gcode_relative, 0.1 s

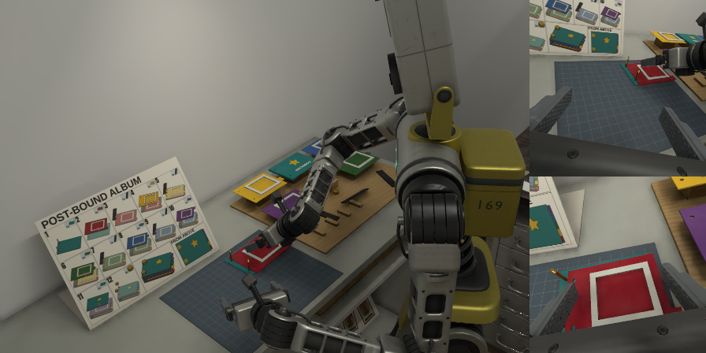R 467 -161 49, 67 -38 -64, -49 -87 1, 105. L 425 147 126, 50 -78 -37, -84 -54 0, 110. Base. Camera 134 1005 973, 22 -83 -51, -97 -21 -8

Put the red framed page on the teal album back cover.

T1 G91 G1 X-0.2 Y-0.3 Z-5.0
